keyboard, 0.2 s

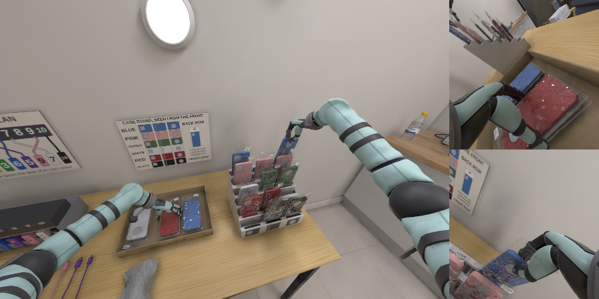R 275 329 549, -17 98 7, -18 -10 98, 7, tips 12 27 104, 20 45 106, 5 47 105. L -257 645 389, 3 100 0, -97 3 -25, 81, tips 12 11 103, 18 -89 104, 3 -89 106. Base. Head 6 32. Camera 676, 0 57 82, 100 0 0

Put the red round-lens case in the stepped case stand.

R> a8 f14 s4 i1 l3 x7 L> f1
